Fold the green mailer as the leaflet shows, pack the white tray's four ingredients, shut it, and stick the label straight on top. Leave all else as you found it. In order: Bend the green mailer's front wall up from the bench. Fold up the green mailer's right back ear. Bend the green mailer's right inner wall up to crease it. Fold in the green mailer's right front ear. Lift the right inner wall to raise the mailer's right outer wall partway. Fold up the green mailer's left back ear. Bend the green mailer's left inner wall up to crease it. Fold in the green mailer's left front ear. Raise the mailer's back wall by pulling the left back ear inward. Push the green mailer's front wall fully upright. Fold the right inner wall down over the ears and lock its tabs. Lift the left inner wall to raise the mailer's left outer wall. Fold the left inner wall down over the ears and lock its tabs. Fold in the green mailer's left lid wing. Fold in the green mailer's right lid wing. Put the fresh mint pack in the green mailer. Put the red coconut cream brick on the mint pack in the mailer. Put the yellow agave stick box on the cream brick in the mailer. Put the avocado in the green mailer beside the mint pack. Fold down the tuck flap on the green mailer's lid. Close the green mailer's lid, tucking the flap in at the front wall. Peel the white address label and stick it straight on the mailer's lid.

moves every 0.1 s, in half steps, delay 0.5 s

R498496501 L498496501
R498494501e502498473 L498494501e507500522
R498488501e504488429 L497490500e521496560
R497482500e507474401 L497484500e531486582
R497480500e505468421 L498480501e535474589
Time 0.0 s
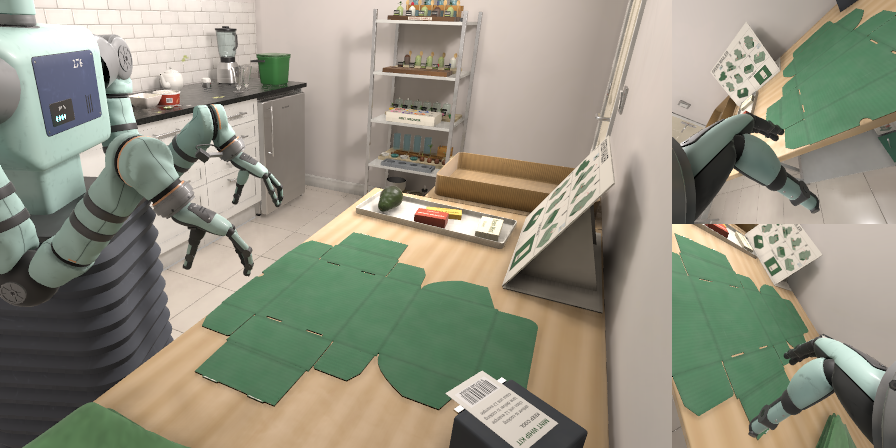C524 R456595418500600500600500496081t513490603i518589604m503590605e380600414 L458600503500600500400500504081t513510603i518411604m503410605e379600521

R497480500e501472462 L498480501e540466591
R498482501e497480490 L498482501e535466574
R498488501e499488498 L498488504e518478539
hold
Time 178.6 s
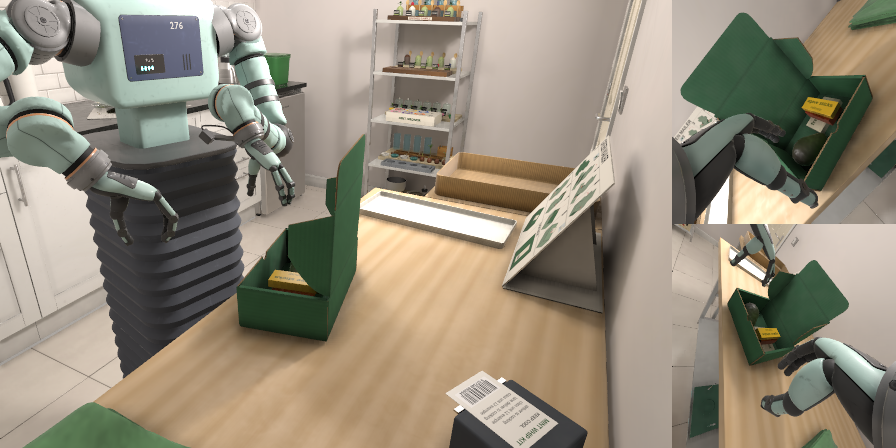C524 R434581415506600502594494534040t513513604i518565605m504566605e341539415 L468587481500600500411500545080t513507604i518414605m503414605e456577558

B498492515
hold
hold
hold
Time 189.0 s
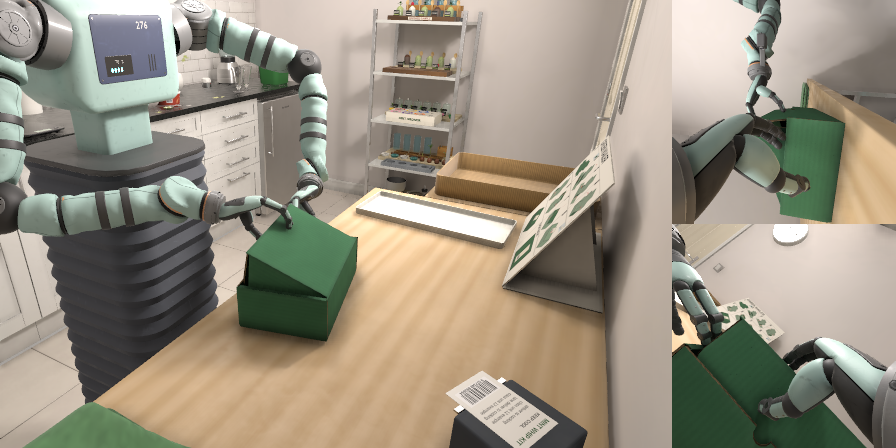C524 R474600462563578499578437498049t513508604i518570606m504569606e362575429 L489612496536564432553546571052t513490605i517422605m503429605e480532580

R488534504500500510500 L498460501t499510502i500500499m500499501
R492532503m500500499 L497462500t499510502i500502500m500498501
R497522502i500498500m500498500 L500462497t500507500i500503500m500499500
R498514501 L504460495500500503500t500504500m500499500
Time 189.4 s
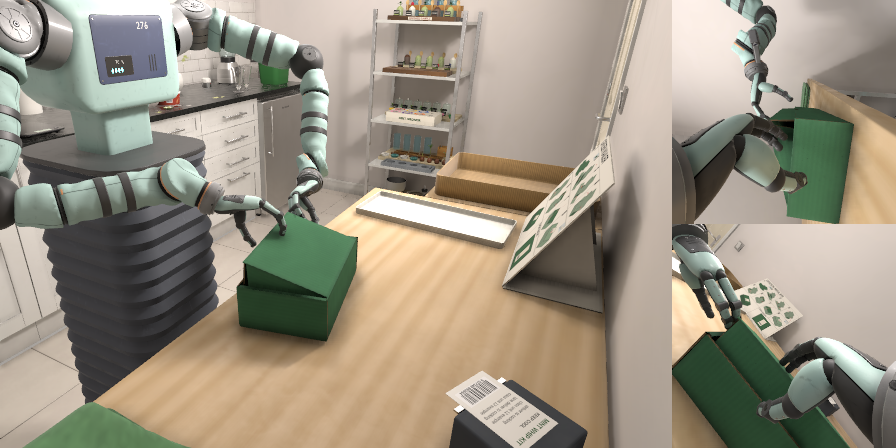C524 R469603463541591499591459499059t513503604i518575606m503575606e368570422 L489607495537564433553545572038t513482604i518428606m503433605e482527582

Ri500497499m500497500 L510456490503492508500
R497492500 L512452483507486512500
R498458497m500497501 L516448478507484515500e505462496
R500426490500502500500i500500501 L517450477507482515500
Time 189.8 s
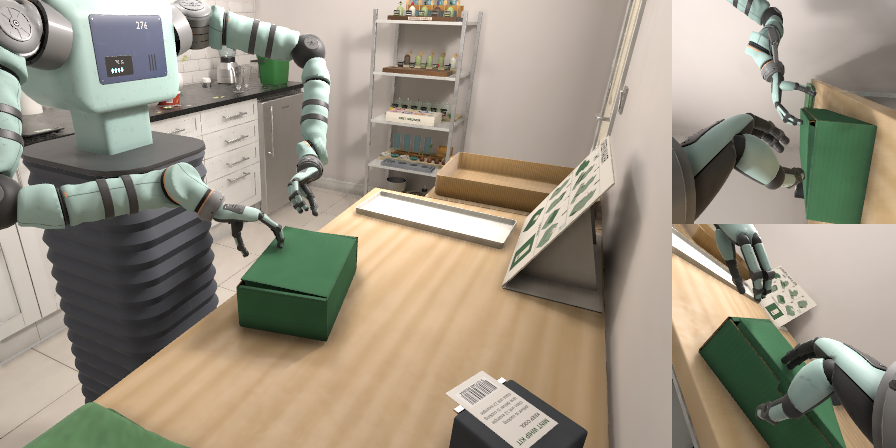C524 R467610463535594499594465498064t513503604i517579605m503579605e367571423 L489599495537564433553545572035t513483604i518435605m503435605e483521584

R505424471500512500500e511482481 L519452475507482515500
R511436451499524498500e510488490 L520452477507482515500
R516448435498532497500 L520450477508482517500
R517454424498536497500 L520450477508484517500
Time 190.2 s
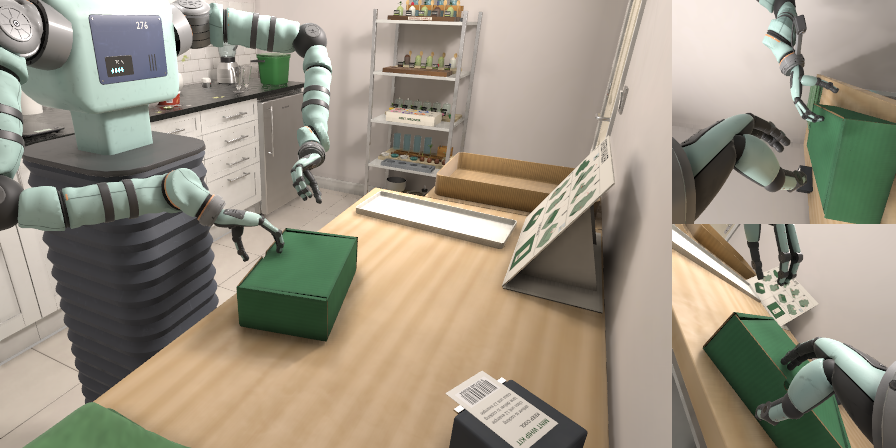C524 R467610463535594499594465498061t513503604i517575605m503576605e367571422 L492590493537569438544546577040t513487605i518435606m503434605e483513585

R516456419496538498500 L519452475507484515500
R516456419496538498500 L519452475507482515500
R517456421498538497500e524498505 L520450477508482514500
R518456418498538497500 L520450477508482514500
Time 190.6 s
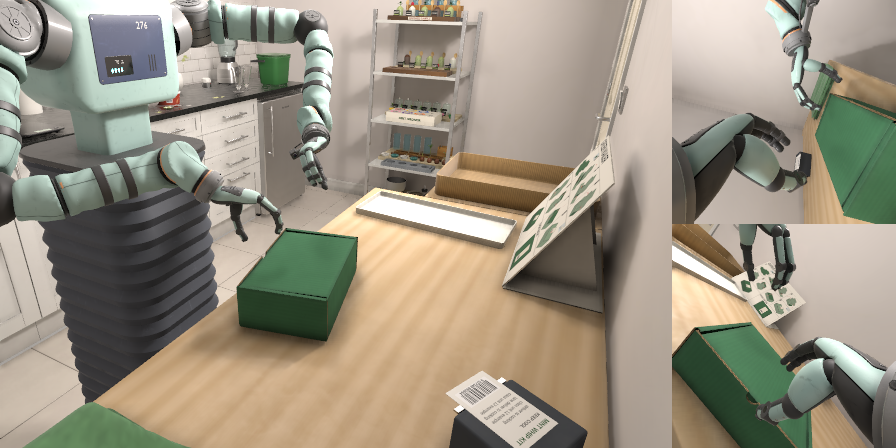C524 R468595455535594495593465487060t513503604i517576606m503575606e369568420 L496580487536577447527546585040t513487605i518435606m503434605e484506583

R518456418496538498500 L520452477507482515500
R519456420496538498500 L520452477507482515500
R519456420495538496500 L518456481507484512500
R519456420495536496500 L513464485506488511500
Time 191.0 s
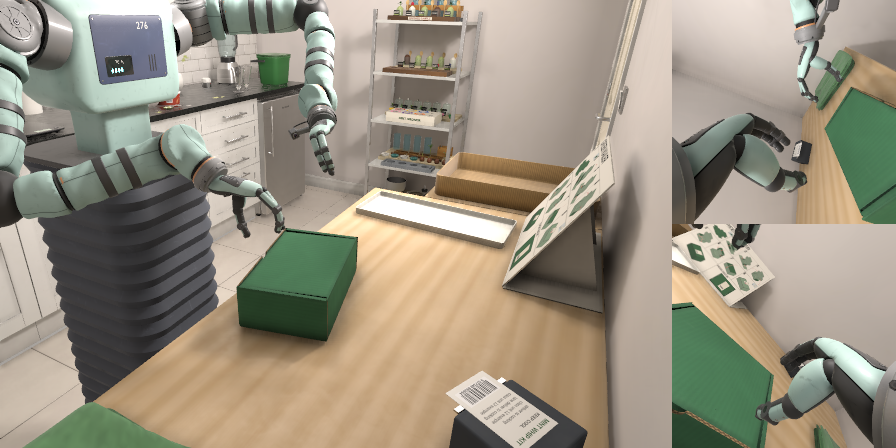C524 R472586437533593484585463463060t513503604i517575606m503575606e372568421 L501570482532584456510543590040t513487605i518435606m503434605e484495578

R519456420498536497500e547478502 L507480492
R517456421498538497500e551472501 L500492500
R519456423495538496500e554470501
R520456421496538498500e557464502 L497498502
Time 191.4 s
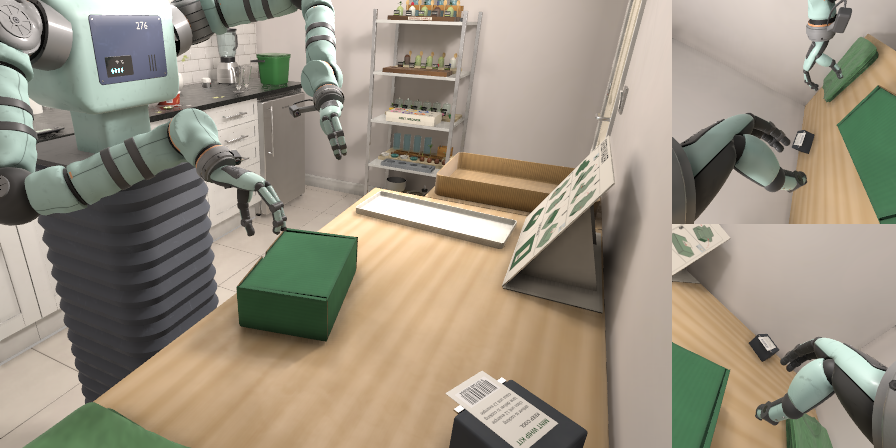C524 R477577418528592473571461441060t513503604i517575606m503575606e380567423 L506560477527589465494538592040t513487605i518435606m503434605e481483570

R519456420496538498500
R519456420495536496500
R519456420495536496500
R519456423498536497500
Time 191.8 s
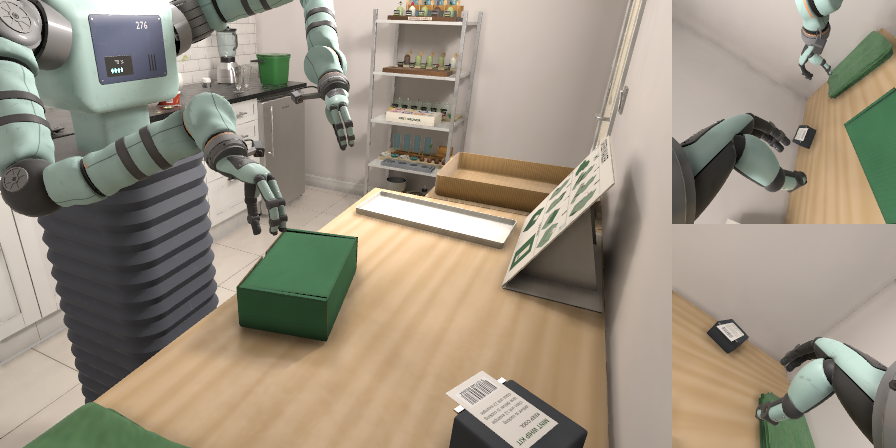C524 R481568400522591465551459425060t513503604i517575606m503575606e390562423 L507557476525591467489536592040t513487605i518435606m503434605e480480568

R516460432498532497500
R511468449496524498500
R505482474497512500500
hold
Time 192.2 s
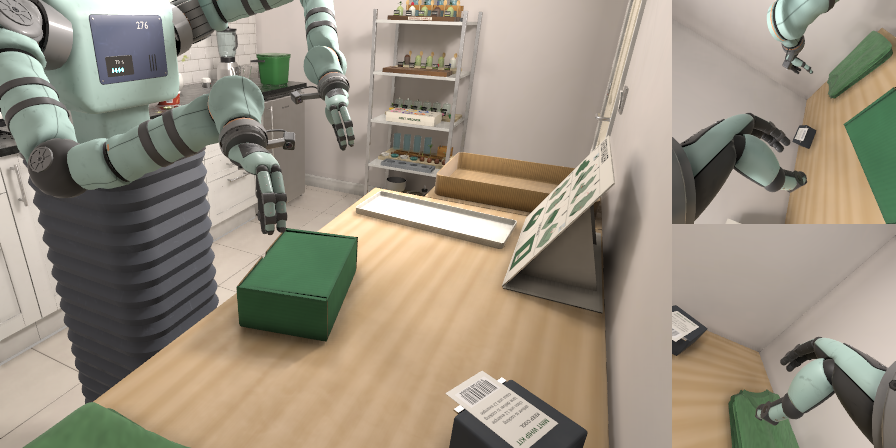C524 R485559382512590458528456414060t513503604i517575606m503575606e403551423 L507557476526591467489536592040t513487605i518435606m503434605e480480568

R497496502499500498500
hold
B500499501
B500493508
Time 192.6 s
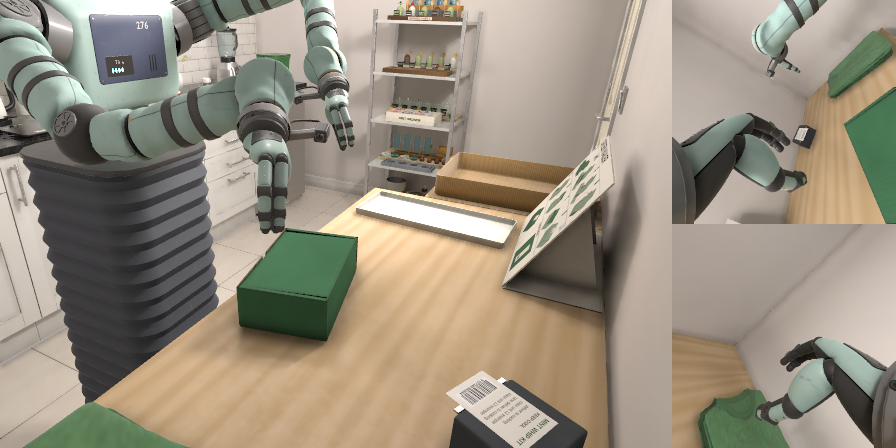C524 R488552368504589455508455411060t513503604i517575606m503575606e412540424 L507557476526591467489536592040t513487605i518435606m503434605e480480568

R498496501 B501483521
B501471535
B502460547
B503451557
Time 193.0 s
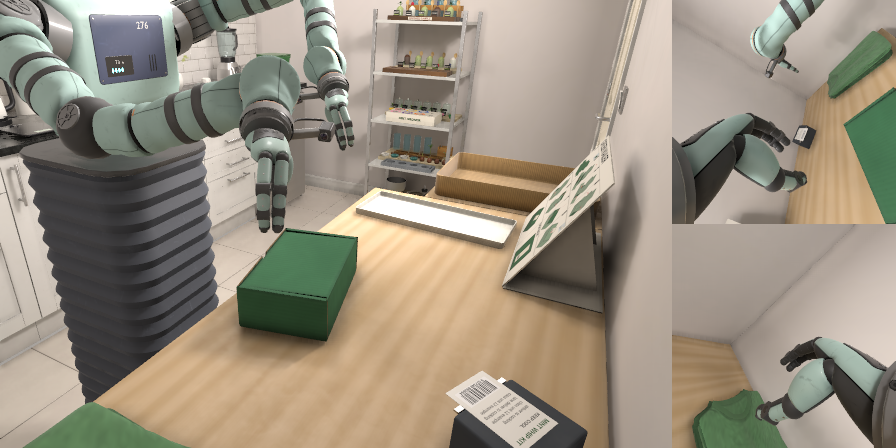C524 R488552368504589455508455411060t513503604i517575606m503575606e412540424 L507557476526591467489536592040t513487605i518435606m503434605e480480568

B504445564
B504441570
B504439573
B505438573
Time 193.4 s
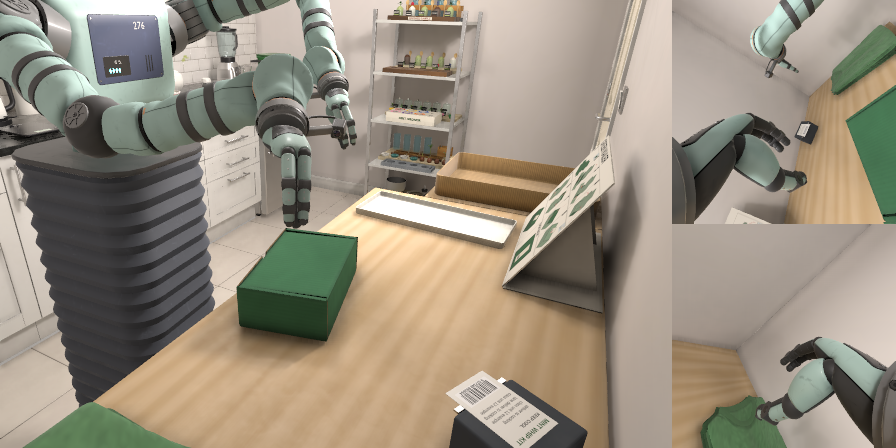C524 R497551370507589455515454412060t513503604i517575606m503575606e417540416 L508557479528591469481537591040t513487605i518435606m503434605e471480566

B505441570
B504446564
B503453556
B502461546
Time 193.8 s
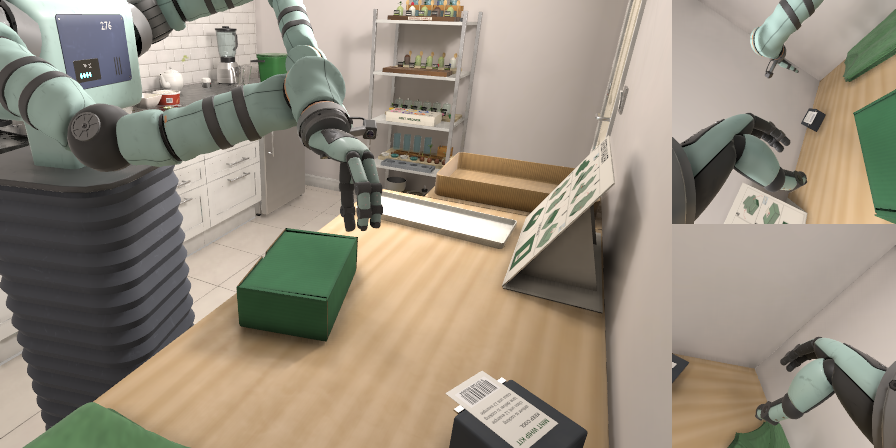C524 R517552372517589458532455417060t513503604i517575606m503575606e431540403 L505557481534591476464536586040t513487605i518435606m503434605e451480561

B501472533
B501484520
hold
hold
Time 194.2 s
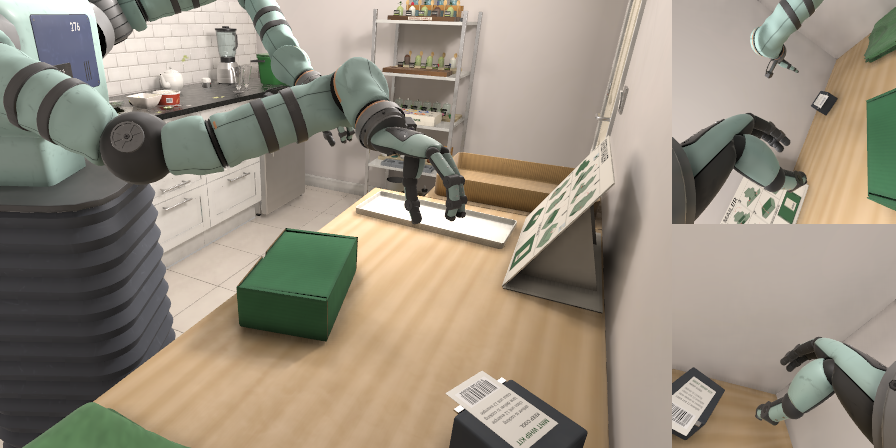C524 R538552380525589462549455425060t513503604i517575606m503575606e446540394 L504557484538591483447536576040t513487605i518435606m503434605e435481552

hold
hold
hold
hold
